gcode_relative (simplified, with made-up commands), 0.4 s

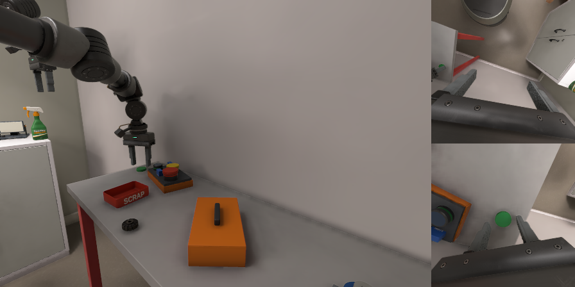R 641 -71 33, 1 0 -100, -37 93 0, 55. L 478 290 316, 0 0 -100, 0 100 0, 110. Base. Camera 169 -759 289, 80 56 -22, 57 -82 1

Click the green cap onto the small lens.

T1 G91 G1 X0.7 Y0.3 Z-14.6 A-0.1 B0.7 C0.0 S55.2
